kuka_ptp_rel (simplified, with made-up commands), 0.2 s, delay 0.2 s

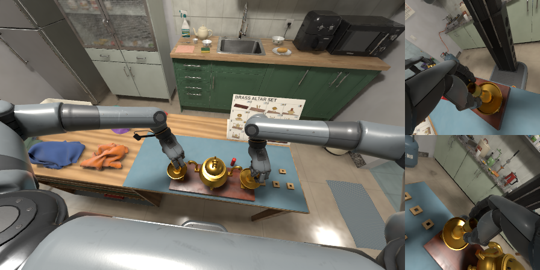R joints 68 62 -86 117 106 -92 -130, 380 -198 207, -1 1 -100, -96 -26 0, 42, tips 16 18 124, 26 76 125, 6 76 125, -13 40 66. L joints 63 74 -83 119 119 -61 -87, 386 168 206, -2 1 -100, 64 77 -1, 42, tips 17 -18 124, 26 -76 125, 6 -76 125, -13 -40 66. Torso joints 805. Base. Camera 125 8 771, 60 7 -80, 11 -99 0

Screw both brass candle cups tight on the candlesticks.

R: PTP_REL {A1 1.46, A2 -1.09, A3 -3.44, A4 3.93, A5 -8.28, A6 -2.43, A7 -9.82}
R: GRIP(29.9)
R: SET_index({index_x -0.1, index_y -1.1, index_z 0.0})
R: SET_middle({middle_x 0.0, middle_y -1.3, middle_z 0.0})
L: PTP_REL {A1 0.93, A2 4.81, A3 -5.72, A4 6.40, A5 -13.31, A6 12.67, A7 22.73}
L: GRIP(28.7)
L: SET_thumb({thumb_x 0.0, thumb_y -1.1, thumb_z 0.0})
L: SET_index({index_x -0.1, index_y 1.0, index_z 0.0})
L: SET_middle({middle_x 0.0, middle_y 1.3, middle_z 0.0})
